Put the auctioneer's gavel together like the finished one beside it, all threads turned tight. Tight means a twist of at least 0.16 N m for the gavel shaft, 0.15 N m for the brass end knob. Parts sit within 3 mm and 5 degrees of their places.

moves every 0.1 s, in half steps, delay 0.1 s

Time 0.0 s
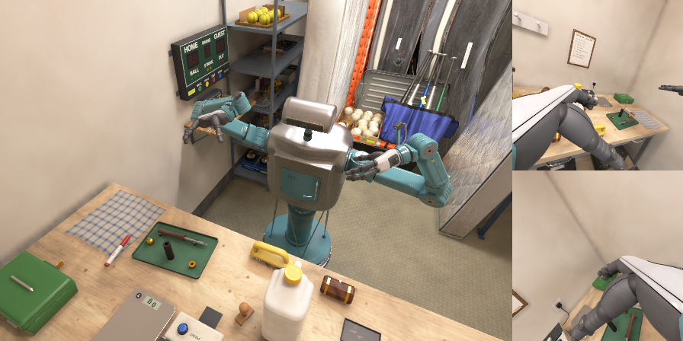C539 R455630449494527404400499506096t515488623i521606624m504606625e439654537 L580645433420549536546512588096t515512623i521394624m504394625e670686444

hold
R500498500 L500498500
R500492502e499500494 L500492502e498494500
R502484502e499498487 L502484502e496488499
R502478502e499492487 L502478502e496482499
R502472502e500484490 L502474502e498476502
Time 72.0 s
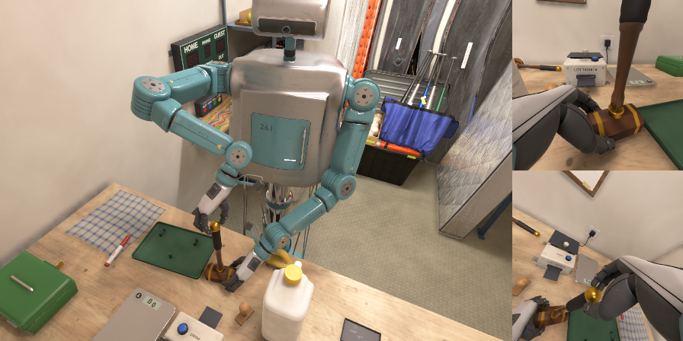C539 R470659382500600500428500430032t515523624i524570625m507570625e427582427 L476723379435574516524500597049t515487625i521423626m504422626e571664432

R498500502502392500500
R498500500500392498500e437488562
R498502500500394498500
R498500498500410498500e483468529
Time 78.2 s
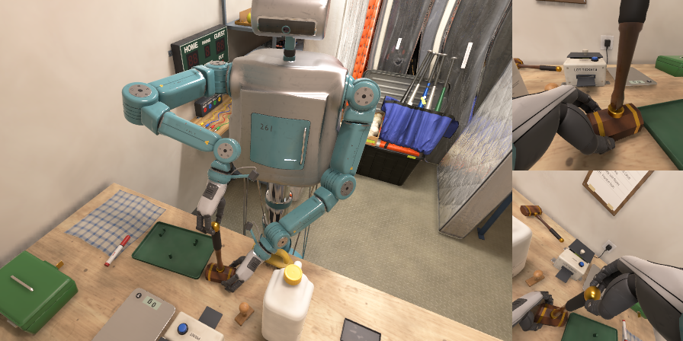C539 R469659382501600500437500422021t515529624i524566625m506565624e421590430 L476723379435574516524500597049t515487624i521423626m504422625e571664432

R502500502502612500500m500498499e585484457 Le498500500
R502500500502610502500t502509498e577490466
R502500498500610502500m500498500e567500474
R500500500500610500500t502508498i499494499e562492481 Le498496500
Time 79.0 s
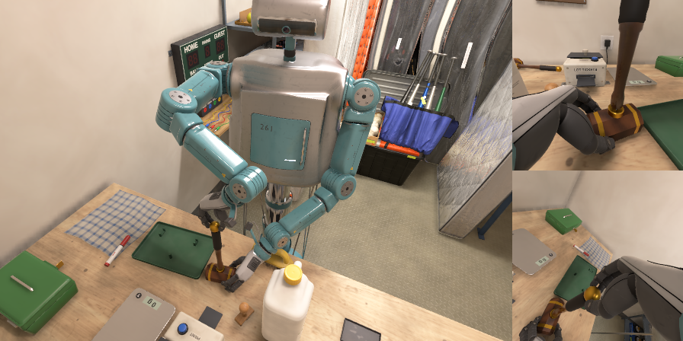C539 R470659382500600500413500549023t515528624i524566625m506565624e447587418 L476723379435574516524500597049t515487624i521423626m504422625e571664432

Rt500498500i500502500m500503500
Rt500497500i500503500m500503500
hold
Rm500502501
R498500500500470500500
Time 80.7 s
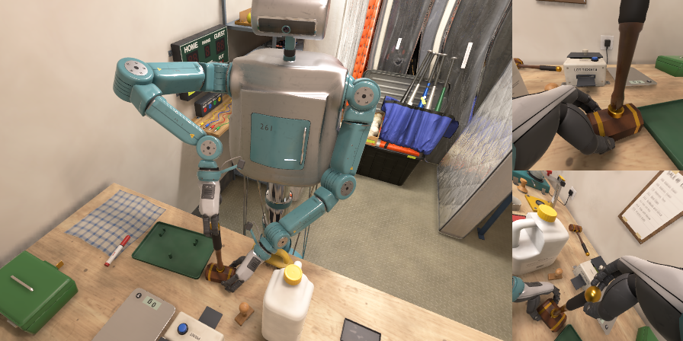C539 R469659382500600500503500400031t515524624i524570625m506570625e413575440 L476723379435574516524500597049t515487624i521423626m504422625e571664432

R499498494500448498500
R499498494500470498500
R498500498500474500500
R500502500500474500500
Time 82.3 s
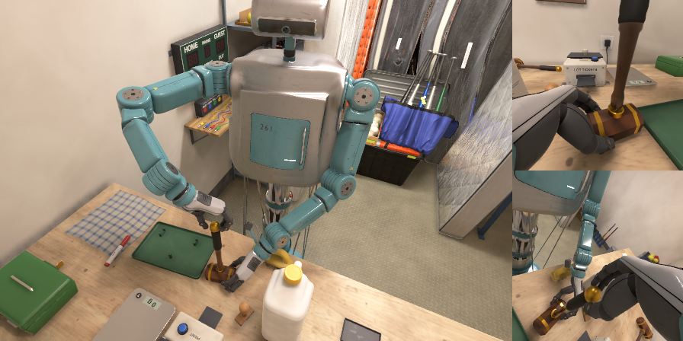C539 R469659381500600501600500498031t515524624i524570625m506570625e413596437 L476723379435574516524500597049t515487624i521423626m504422625e571664432

R502502500498388502500
R502500500500388502500e600494446
R500500500499388504500
R500498498497388503500e585488466
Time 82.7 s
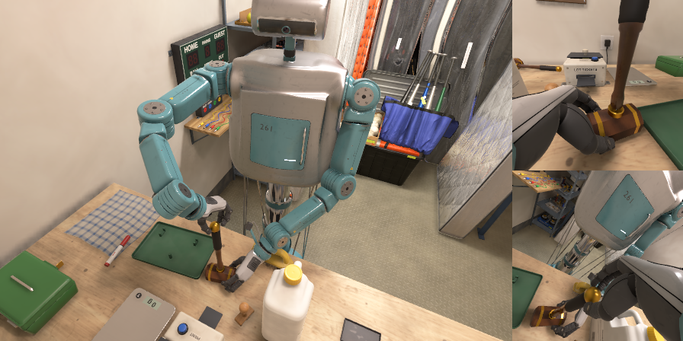C539 R470659381502600500561499579031t515524624i524570625m506570625e432598423 L476723379435574516524500597049t515487624i521423626m504422625e571664432

R498500500499388504500
R498498498499414504500
R498498498499458504500e522484495
hold
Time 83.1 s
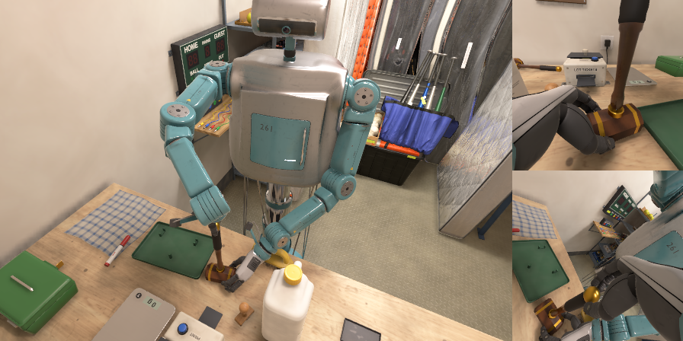C539 R470659382501600501491499600031t515524624i524570625m506570625e446597418 L476723379435574516524500597049t515487624i521423626m504422625e571664432

hold
hold
Rt500505500i500495500m500496500
hold
Ri500495500m500496500
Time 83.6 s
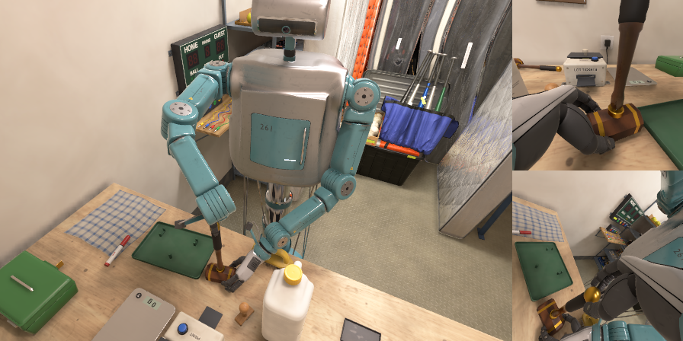C539 R470659381500600500486500599030t515524624i524569625m506570625e447595417 L476723379435574516524500597049t515487624i521423626m504422625e571664432

Ri500499500m500500499
Rt501509498i499496499m500498499
Rt502516496i499493498m500495498
R500500500500524500500t502515495
R500500498498568500500t502515496i499491498m500493499
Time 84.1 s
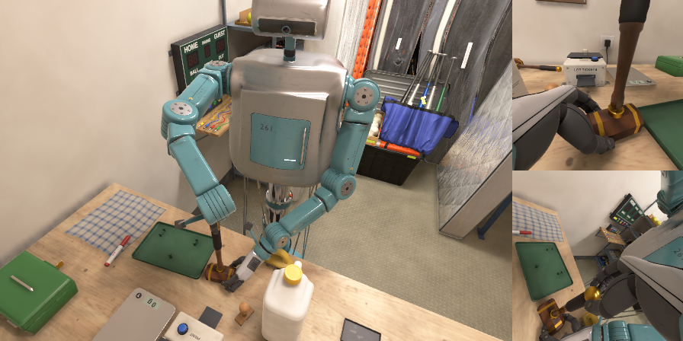C539 R470659381500600500486500599022t515529624i524566626m506566624e447595417 L476723379435574516524500597049t515487624i521423626m504422625e571664432

R498500498498600500500t502511497i499492498m500495499
R496500499500608498500t501508498i499494498m500496499e424506528
R498500500500610498500t501508498i499495499m499497499
R498500500500610500500e403494550
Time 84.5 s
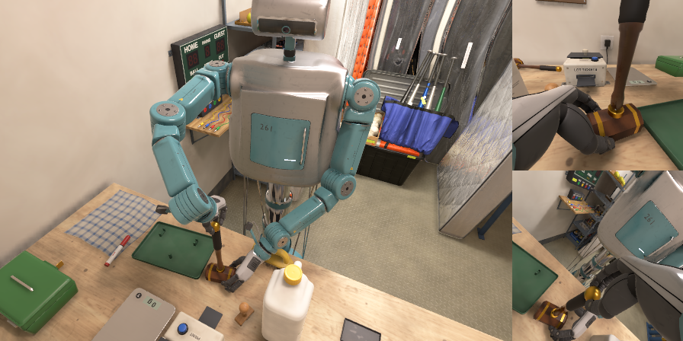C539 R470659381500600500538501592021t514529624i524566626m507565625e437597421 L476723379435574516524500597049t515487624i521423626m504422625e571664432

R498500500500610500500t502509498i499495499
R498502500500610500500e407488568
R498502500498612498500t502508498m500498499
R498500500498612498500e430462567
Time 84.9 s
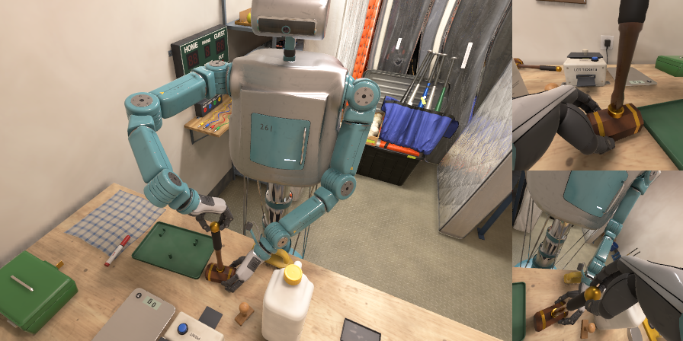C539 R469659381499600500597501525022t514528624i524566626m506565625e417596433 L476723379435574516524500597049t515487624i521423626m504422625e571664432

R498500502500598500500t502507499
R500502502500576500500
R502502500498562500500e497440514
R500502500498560500500i499495499
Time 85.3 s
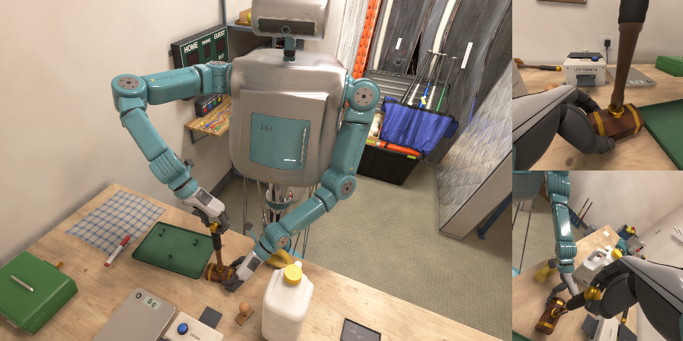C539 R469659381499600500589501455022t515528624i524566626m506565624e407587444 L476723379435574516524500597049t515487624i521423626m504422625e571664432

R498500502500554500500
R500500502502548498500i499496499e515458497
R502502502502546498500t501506499e498504502
R500502500500546500500t501505499m500499500e482534508
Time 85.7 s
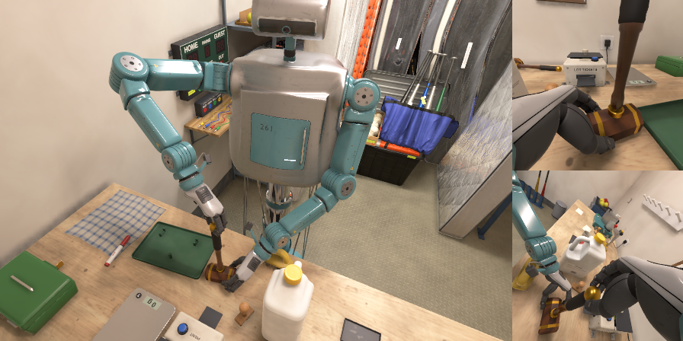C539 R469659381500600500565500424022t515528624i524566626m506565624e410573444 L476723379435574516524500597049t515487624i521423626m504422625e571664432

R498502498500548500500e477550509
R498502498500566500500e491556496
R498502500500590500500
R498500498498606500500i499497499
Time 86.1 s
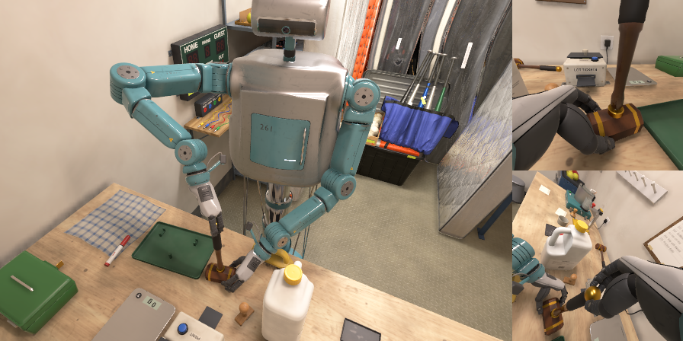C539 R469659382500600501531501405022t514528624i524566626m506565625e407582445 L476723379435574516524500597049t515487624i521423626m504422625e571664432

R500502498500612500500e554520440
R500502498500612502500
R500502500500612502500i500496499e580506436
R502502500500612500500t501506498
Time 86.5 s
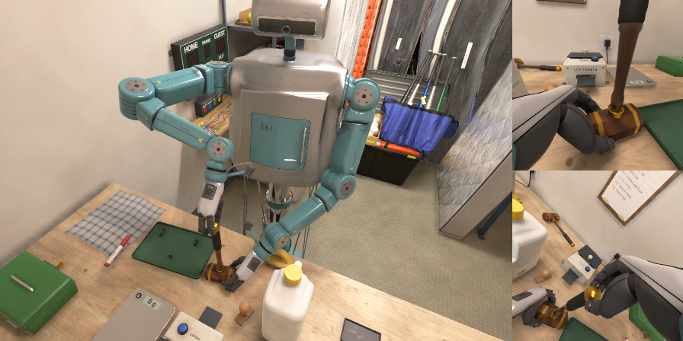C539 R469659381501600500453500412022t515528625i524566625m506565625e417588433 L476723379435574516524500597049t515487624i521423626m504422625e571664432

R500500500500610500500m500498499e578516452
R500502500502610500500t501507498e574506461
R500500500502610502500t502508498i499495499m500497499e570502468
R500500500502610502500t502512497i499494498m500496499e570496472
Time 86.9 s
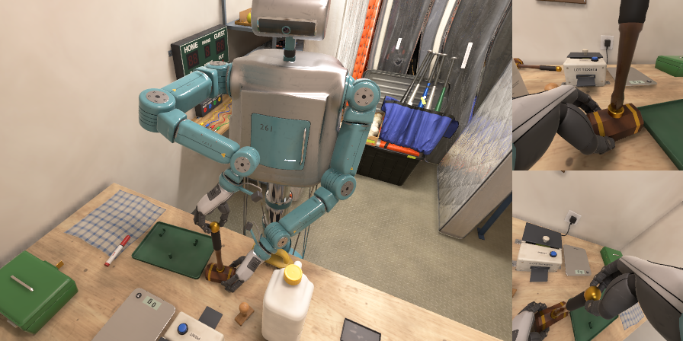C539 R469659382501600500403501476022t514528624i524566625m506565624e434590422 L476723379435574516524500597049t515487624i521423626m504422625e571664432

R500502500500608502500t502511498i499494499e564482481 Le498498500
R500500498498576500500t501505499i499498499m500499499e543478489
R500500498498532500500t500499500i500501500m500501500
R498500500500508500500i500501500m500502500
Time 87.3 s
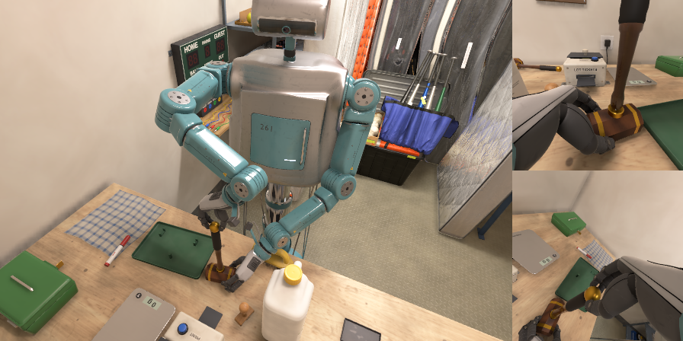C539 R470659382500600500412500547022t514528624i524565625m506565624e446587418 L476723379435574516524500597049t515487624i521423626m504422625e571664432

Rt500498500i500502500m500502500
Rt500498500i500503500m500503500
Rt500498500m500502500
hold
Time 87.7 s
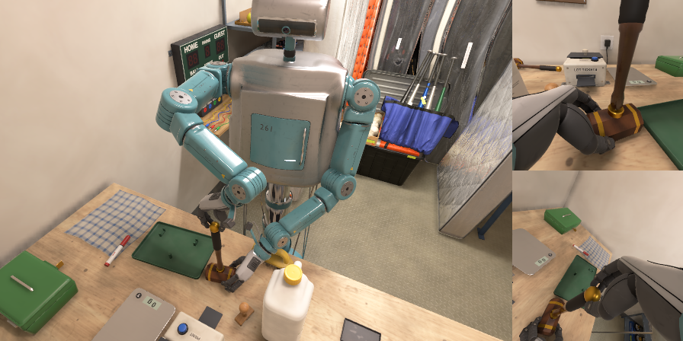C539 R470659382500600500413500550026t514526624i524567625m506567624e447587418 L476723379435574516524500597049t515487624i521423626m504422625e571664432

R500500500500498500500i500501500m500501500
R500500500500466500500t501499500i500501500m500501501
R498500498500422500500m500502501
R498500500500398500500t501499500
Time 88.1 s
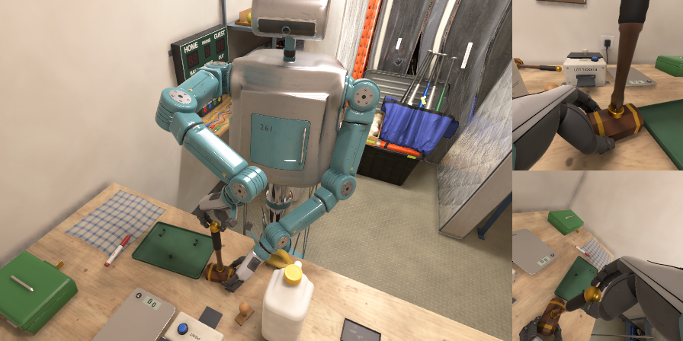C539 R470659382500600500409500541030t514524624i524570625m506569625e446586418 L476723379435574516524500597049t515487624i521423626m504422625e571664432

R500500502500390500500e452460522
R498500500500390500500
R498500500500392500500e439466534
R500502500500392498500
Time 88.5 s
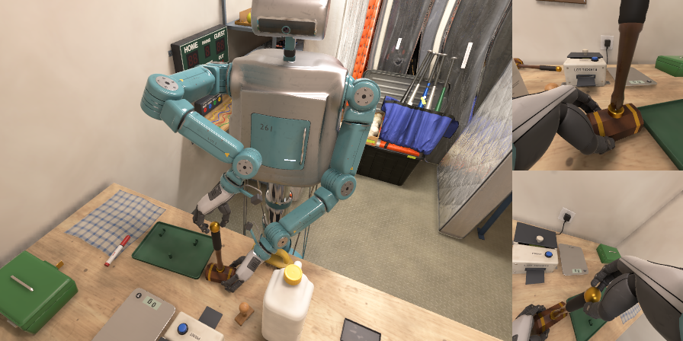C539 R469659381500600500407500463031t515524624i524570625m506570625e436579423 L476723379435574516524500597049t515487624i521423626m504422625e571664432

R500500500502390500500e424480549
R498498500500390500500
R498500500500390498500e416506564
R498502498500390498500
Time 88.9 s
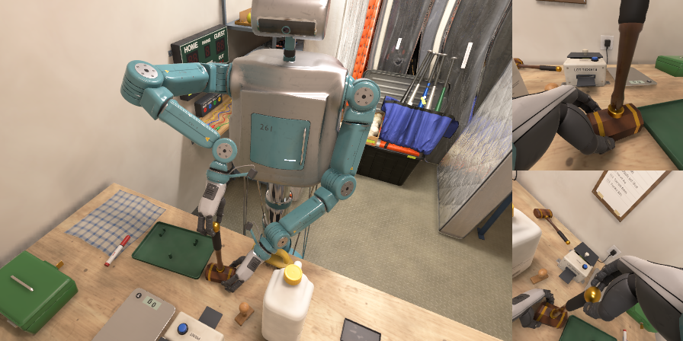C539 R469659382500600500464500407031t515523624i524570625m506570625e421575433 L476723379435574516524500597049t515487624i521423626m504422625e571664432

R497502497500392500500
R497500495500416500500e489468524
R499498496500450498500
R501498496500470498500
